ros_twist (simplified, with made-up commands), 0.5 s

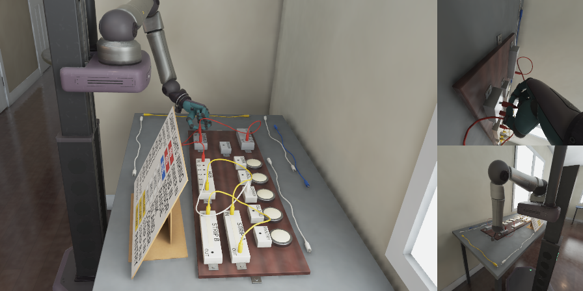R 346 96 862, 1 -86 -51, 100 -1 3, 0, tips 17 35 106, 19 56 108, 7 45 63, -10 43 56, -22 42 51. Base. Camera 223 -1281 1510, 13 88 -46, 99 -11 6

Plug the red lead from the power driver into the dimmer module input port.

twist: {linear: {x: 0.000, y: 0.000, z: -0.009}, angular: {x: 0.00, y: 0.00, z: 0.00}}
gripper: {position: 0.000}
thumb: {thumb_x: 0.002, thumb_y: 0.015, thumb_z: -0.012}
index: {index_x: 0.002, index_y: -0.012, index_z: -0.012}
middle: {middle_x: 0.000, middle_y: 0.000, middle_z: -0.003}
ring: {ring_x: 0.000, ring_y: 0.000, ring_z: -0.002}
little: {little_x: 0.001, little_y: 0.000, little_z: -0.002}
cmd_vel: {linear: {x: 0.000, y: 0.000}, angular: {z: 0.000}}
